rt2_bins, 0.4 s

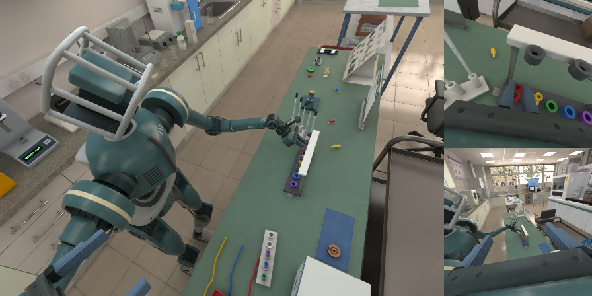R 308 -331 603, 38 92 -10, 92 -36 15, 110. L 615 406 82, 80 -6 -59, -8 -100 -1, 15. Base. Camera 512 -354 924, -27 60 -75, 95 28 -12

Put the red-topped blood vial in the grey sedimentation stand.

0 128 128 128 128 128 128 0 131 126 116 128 128 128 231 128 128 128
